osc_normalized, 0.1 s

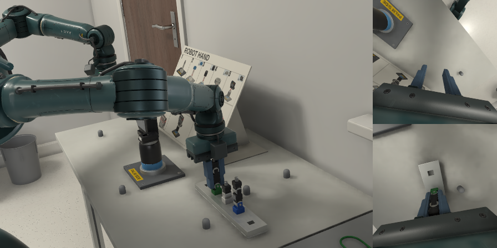R 495 -309 50, 1 0 -100, 99 -17 1, 16. L 461 151 153, 0 0 -100, -35 94 0, 40. Base. Camera -57 -1090 567, 50 79 -36, 82 -56 -10

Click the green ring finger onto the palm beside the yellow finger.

[0.000, 0.000, 0.012, 0.000, 0.000, 0.000, 0.87, 0.000, 0.000, 0.000, 0.000, 0.000, 0.000, 0.27, 0.000, 0.000, 0.000]
